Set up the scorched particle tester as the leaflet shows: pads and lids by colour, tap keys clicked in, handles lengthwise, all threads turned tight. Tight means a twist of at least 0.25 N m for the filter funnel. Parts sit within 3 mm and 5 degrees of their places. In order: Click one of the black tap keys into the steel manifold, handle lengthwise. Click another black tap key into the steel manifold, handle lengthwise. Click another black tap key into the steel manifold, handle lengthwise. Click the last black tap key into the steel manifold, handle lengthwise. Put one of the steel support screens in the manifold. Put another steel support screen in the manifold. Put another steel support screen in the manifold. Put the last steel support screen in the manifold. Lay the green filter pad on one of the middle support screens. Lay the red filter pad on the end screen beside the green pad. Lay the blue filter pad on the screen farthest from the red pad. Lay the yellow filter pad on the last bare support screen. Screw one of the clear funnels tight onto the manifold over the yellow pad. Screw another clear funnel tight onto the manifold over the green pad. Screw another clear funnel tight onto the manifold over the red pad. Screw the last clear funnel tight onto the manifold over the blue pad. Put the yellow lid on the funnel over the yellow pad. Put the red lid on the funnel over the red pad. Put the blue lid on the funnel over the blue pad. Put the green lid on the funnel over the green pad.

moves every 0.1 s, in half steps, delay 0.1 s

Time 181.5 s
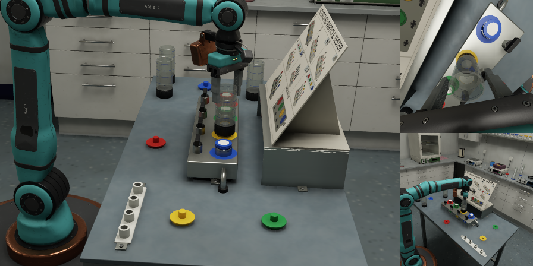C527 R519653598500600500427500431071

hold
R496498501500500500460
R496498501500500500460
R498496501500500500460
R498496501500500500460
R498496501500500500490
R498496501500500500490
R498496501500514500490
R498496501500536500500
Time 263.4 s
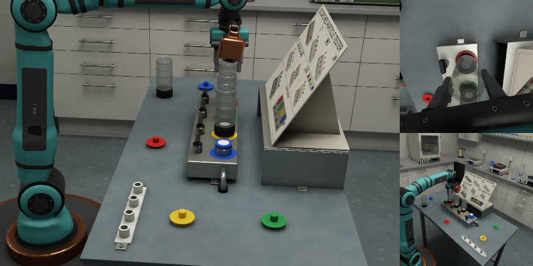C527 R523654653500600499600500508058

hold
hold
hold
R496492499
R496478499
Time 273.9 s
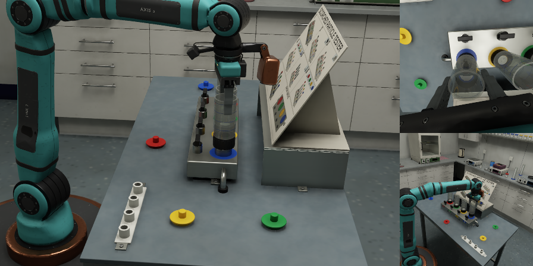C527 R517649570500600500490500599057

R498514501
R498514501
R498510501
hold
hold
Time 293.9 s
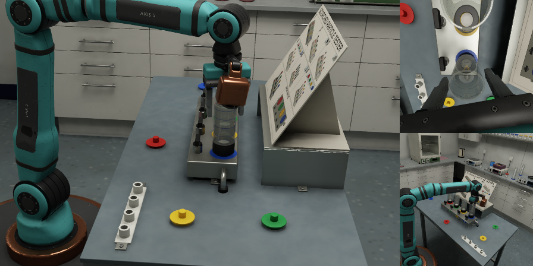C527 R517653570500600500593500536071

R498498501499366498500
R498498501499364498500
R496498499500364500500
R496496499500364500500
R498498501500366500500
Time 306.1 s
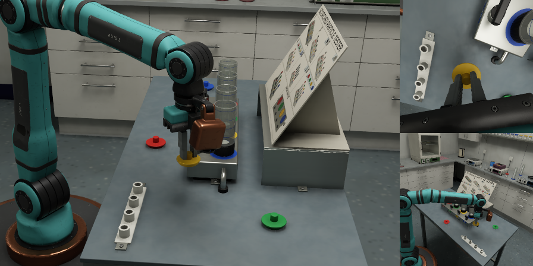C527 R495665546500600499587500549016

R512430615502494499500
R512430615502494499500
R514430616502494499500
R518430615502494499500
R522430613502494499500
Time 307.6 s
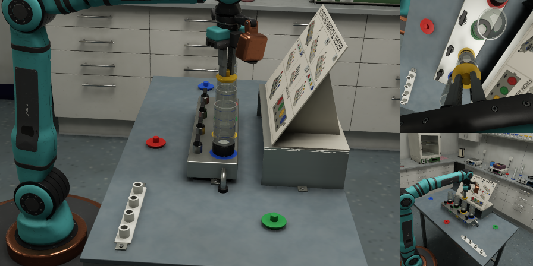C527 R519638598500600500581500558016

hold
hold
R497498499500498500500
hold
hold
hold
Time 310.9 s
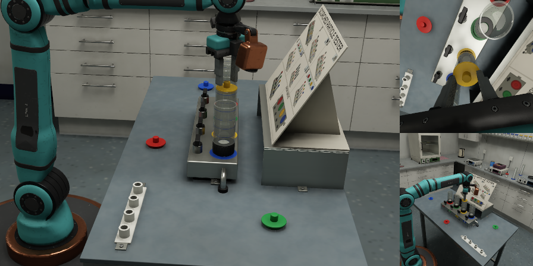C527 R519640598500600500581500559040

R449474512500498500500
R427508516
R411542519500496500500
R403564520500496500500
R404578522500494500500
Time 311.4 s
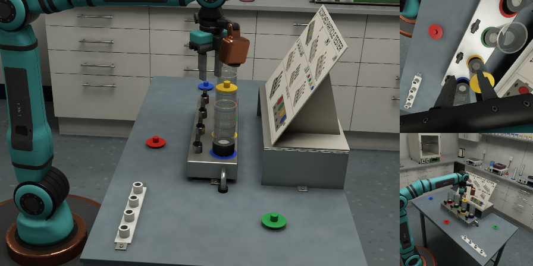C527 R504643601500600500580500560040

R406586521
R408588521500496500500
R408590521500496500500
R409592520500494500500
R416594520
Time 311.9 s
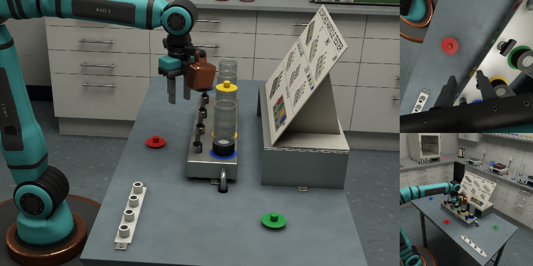C527 R484663606500600500577500563040

R423596517500496500500
R433594516500496500500
R453578511
R473558508
R489534504
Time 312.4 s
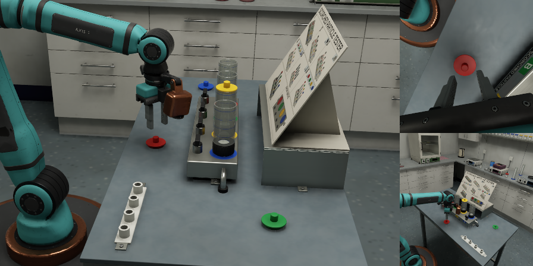C527 R471682608500600501576500565040

hold
hold
hold
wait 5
R499512503
R499526503
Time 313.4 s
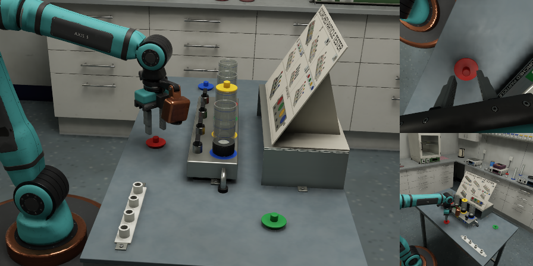C527 R471685609500600500576500565040

R499534503
R498532501
R498524501
R498518501
hold
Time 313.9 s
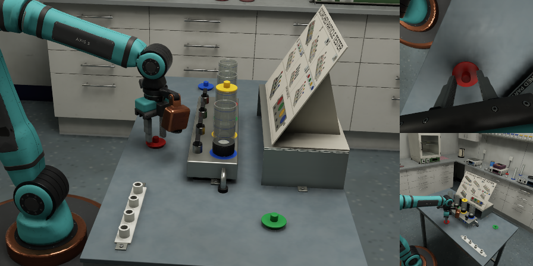C527 R471691609500600501576500565040

hold
hold
hold
R498498501499500498460
hold
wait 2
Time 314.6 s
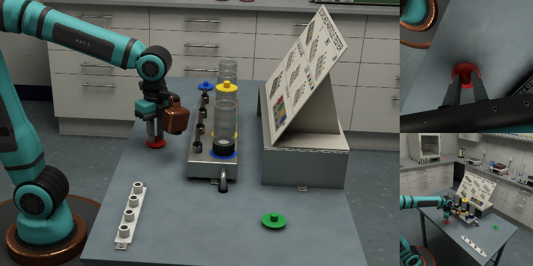C527 R470692609500600500576499565017

R500490500
R500472500
R501444504500498500500
R507412508500494500500
R519390517500488500500
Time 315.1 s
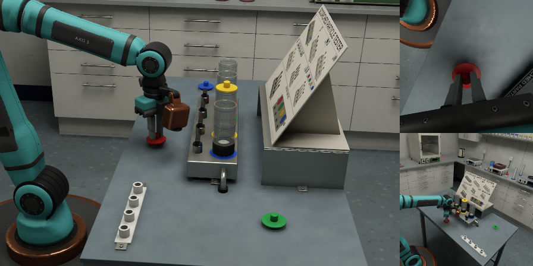C527 R471686609501600500575499566016

R531380527501486502500
R543384537501486502500
R556390548501486502500
R565400557500484500500
R574410564500484500500
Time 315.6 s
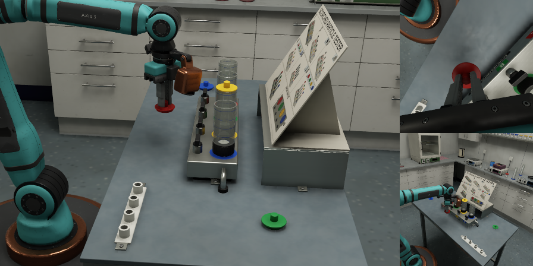C527 R480661616500600500568500573016

R581420571500484500500
R587430575502486499500
R592438577502486499500
R593444579502486499500
R596448582502484499500
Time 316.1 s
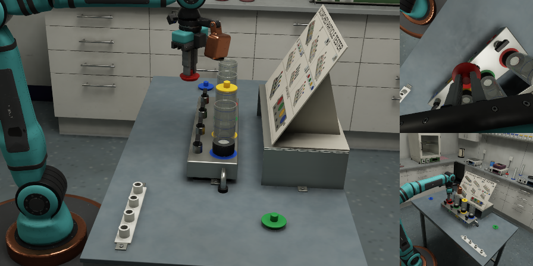C527 R498645632500600500559500581016

R596452582502484499500
R593462579502486499500
R586474573502488499500
R569492560500492500500
R544510539
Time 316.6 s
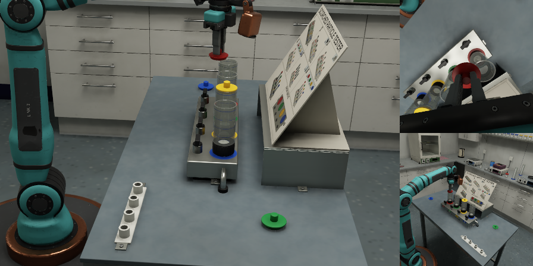C527 R519636649500600500550500587016

R520518520
R505514507502500499500
hold
hold
R497496499
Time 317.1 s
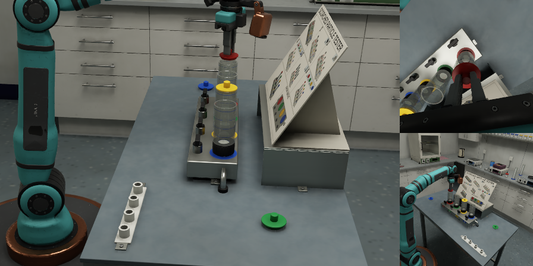C527 R523639653500600500549500587016

hold
R497500499
R497506497
R495510498
R495512498
R497514499
R497518499
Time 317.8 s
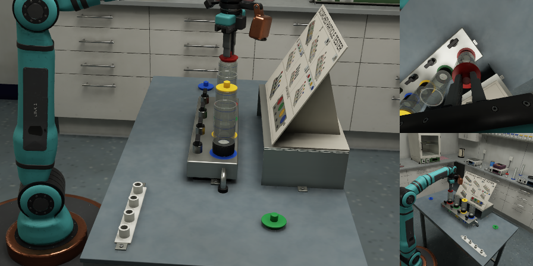C527 R523642652500600500549500587016

R497516499
hold
hold
hold
R498500501500500500524
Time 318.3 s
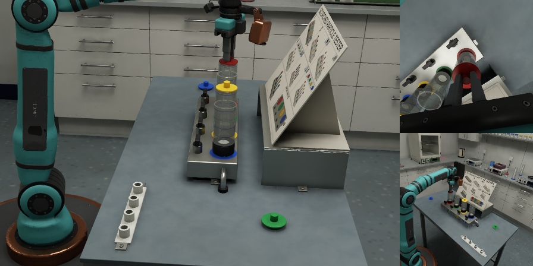C527 R523644652500600500549500587016

hold
hold
hold
R496486499
R496470499
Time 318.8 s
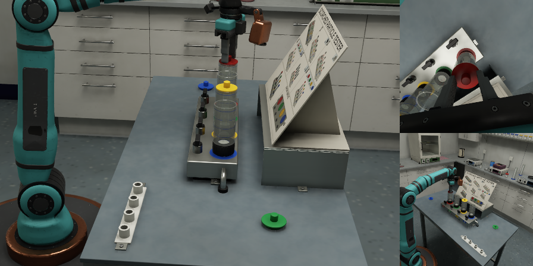C527 R523644652500600500549500587040

R496454506
R493448522
R489460546500498500500
R481488577
R478518597500498500500
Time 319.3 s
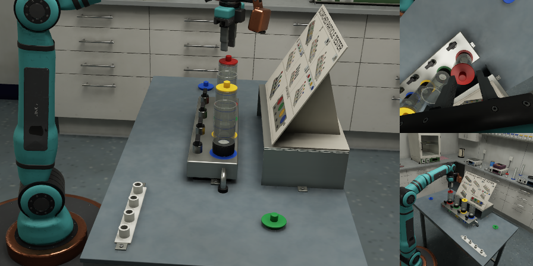C527 R522636659500600500548500587040

R475542611
R473556614502498499500
R473566614502498499500
R475570611502498499500
R476574609
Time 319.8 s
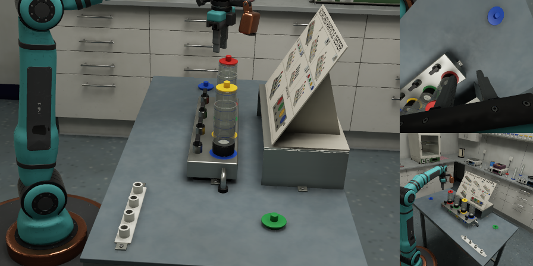C527 R517649684500600500547500588040

R475576607500498500500
R475578607
R476580604502498499500
R477582602502498499500
R478584597502498499500
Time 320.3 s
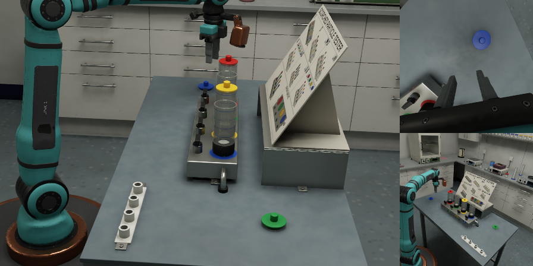C527 R512666707500600499546500589040

R480588590
R482580573502498499500
R487568547
R494544524
R496522508
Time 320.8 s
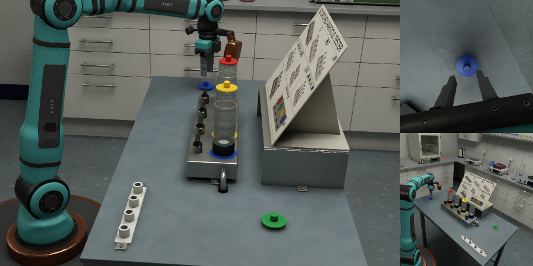C527 R509683722500600500545500589040

hold
hold
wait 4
R497496497
hold
hold
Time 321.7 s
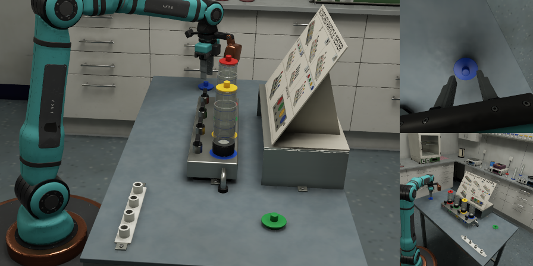C527 R509684722500600500545500589040

hold
hold
R496512501
R496526501
R496534501
R496532501
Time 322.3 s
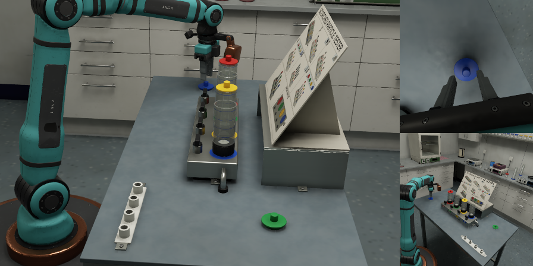C527 R509687722500600500545500589040

R496524501
R497518499
R497510499
hold
hold
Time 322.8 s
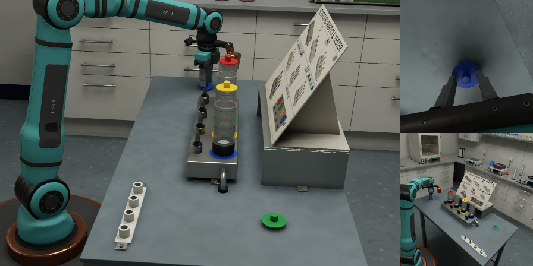C527 R509692722500600500545500589040

hold
R498498501500500500460
hold
hold
hold
R497494499
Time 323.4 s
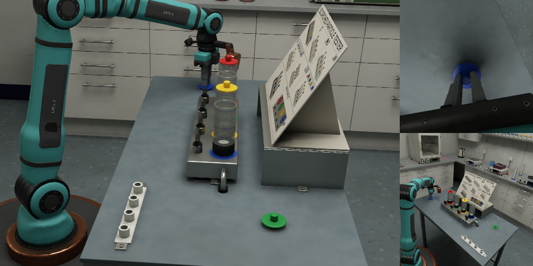C527 R509692722500600500545500589016

R497478499
R496458495
R496430484
R496410472
R495398451
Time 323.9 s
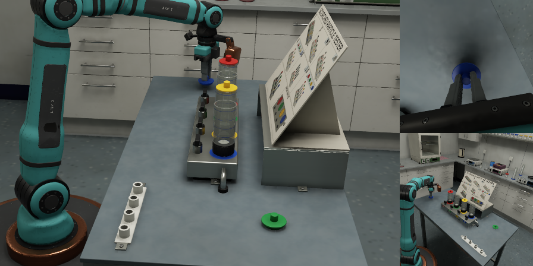C527 R509682720500600500545500589016

R492398431
R489406410
R488414396
R489426387
R489434381
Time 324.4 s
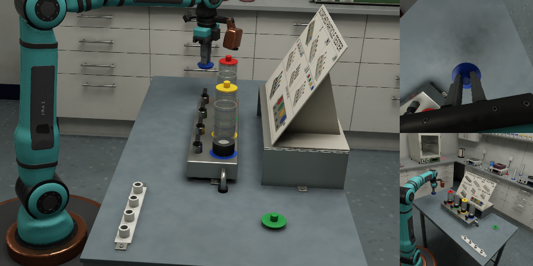C527 R507662701500600501545499589016

R487444377
R486450373
R487454371
R487460371
R488464368
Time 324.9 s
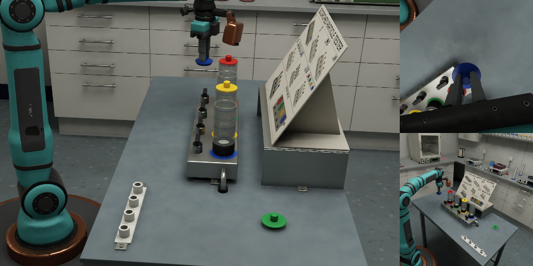C527 R505652673500600501545499589016

R488468368
R488470366
R488472366
R488472366
R489472366
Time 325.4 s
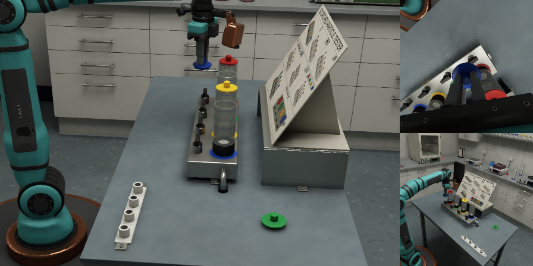C527 R503645644500600501545499589016

R491472365
R491472365
R493474364
R496474365
R500472366
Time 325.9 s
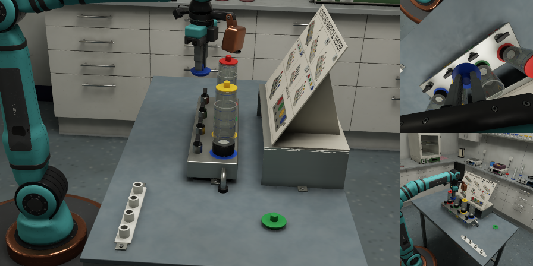C527 R502639614500600501545499589016

R504472365
R510472364
R518474368
R534476377
R549482389
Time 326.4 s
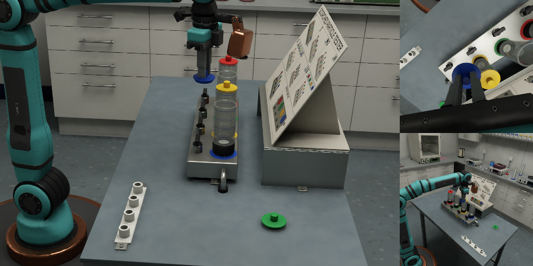C527 R505633586500600501545499589016

R561498405
R564516424
R546532451
R526538473
R507528491
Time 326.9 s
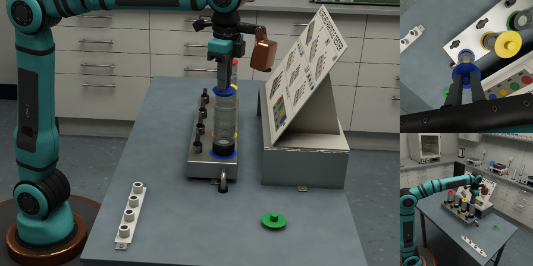C527 R517637570500600501545500589016

hold
hold
hold
R498504501
R499510503
R499516503
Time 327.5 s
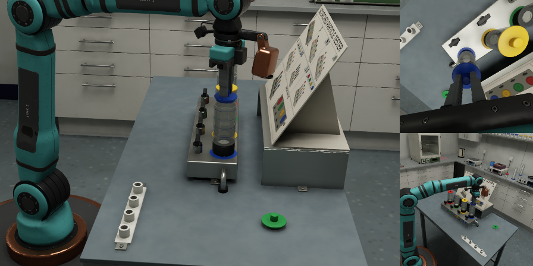C527 R517640570500600500545500589016

R498516501
R498518501
R498518501
R498512501
hold
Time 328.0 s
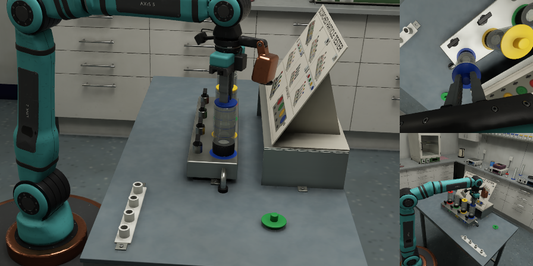C527 R517644570500600500545500589016

hold
R498502501500500500524
hold
hold
hold
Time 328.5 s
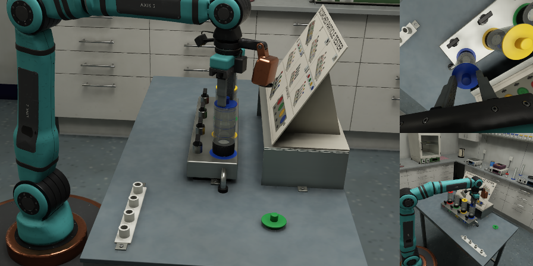C527 R517645570500600500545500589040

R496494499
R497480499
R497464499
R503450490
R509450478
R521472452
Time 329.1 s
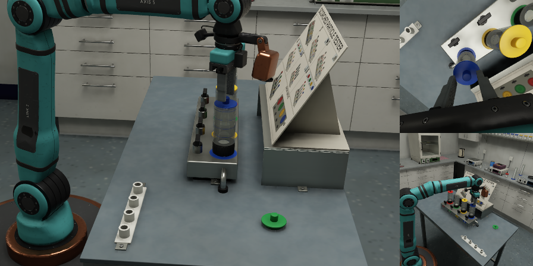C527 R518639569500600500545500589040

R532500429
R539530409
R542550404
R541564402
R540570405
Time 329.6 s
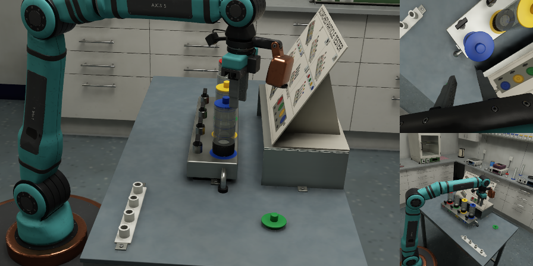C527 R526643552500600501545500589040

R541574407
R541576408
R540576411
R540578411
R538580412
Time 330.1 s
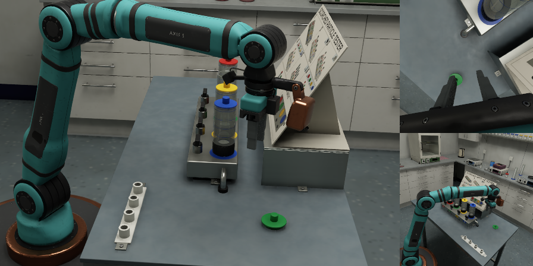C527 R535660532500600501545500589040

R537584414
R533586422
R529584434
R520572455
R509554473
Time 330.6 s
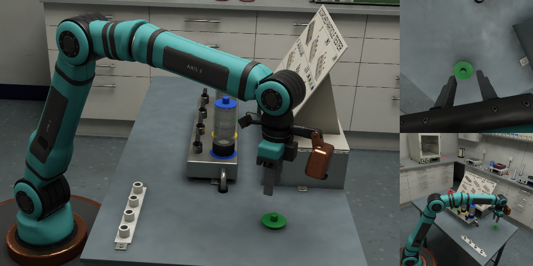C527 R544679514500600501545500589040

R503530490
hold
hold
hold
hold
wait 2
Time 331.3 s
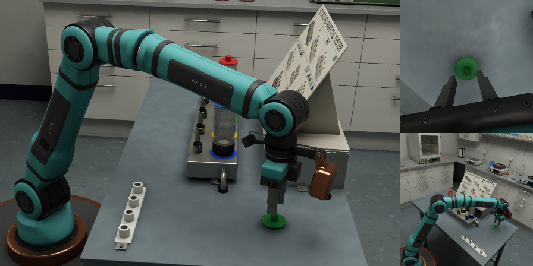C527 R545684512500600500545500589040

R499498503
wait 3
R497510503
R497524503
R497530503
R498530501
R498522501
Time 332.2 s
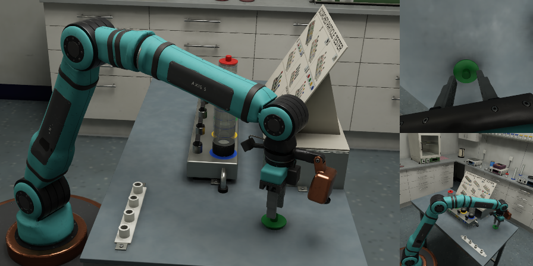C527 R544689513500600500545500589040

R498516501
R498508501
hold
hold
hold
